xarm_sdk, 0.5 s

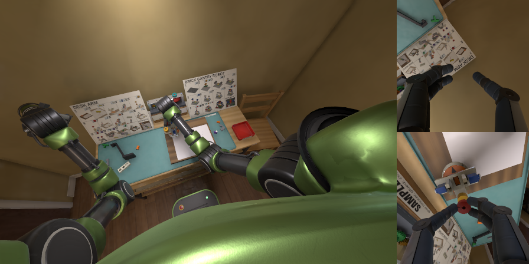R 623 8 163, -5 17 -98, -97 24 9, 16, tips 0 -17 145, 12 16 146, -12 16 145. L 634 445 422, 63 21 -75, 40 74 54, 36, tips 0 27 145, 12 -26 146, -12 -26 146. Base. Camera 98 -20 891, 47 -17 -87, -33 -94 0
right.set_servo_cartesian([622.7, 8.2, 162.9, 174.7, 8.6, -104.7])
right.set_gripper_position(107)
right.move_thumb(0.0, -17.0, 144.7)
right.move_index(11.5, 15.9, 146.1)
right.move_middle(-11.5, 16.2, 145.4)
left.set_servo_cartesian([634.0, 444.6, 422.0, 144.2, 22.5, 136.3])
left.set_gripper_position(244)
left.move_thumb(0.0, 27.2, 145.4)
left.move_index(11.5, -25.9, 146.3)
left.move_middle(-11.5, -26.3, 146.5)
base.move(0.0, 0.0, 0.0)

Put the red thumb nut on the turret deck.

right.set_servo_cartesian([625.8, 34.7, 139.6, 178.0, -0.7, -92.4])
right.set_gripper_position(7)
right.move_thumb(0.0, -4.1, 140.1)
right.move_index(11.5, 4.5, 142.1)
right.move_middle(-11.5, 5.0, 141.0)
left.set_servo_cartesian([633.9, 444.9, 421.5, 144.2, 22.6, 136.3])
left.set_gripper_position(245)
left.move_thumb(0.0, 26.4, 145.3)
left.move_index(11.5, -26.3, 146.2)
left.move_middle(-11.5, -26.4, 146.4)
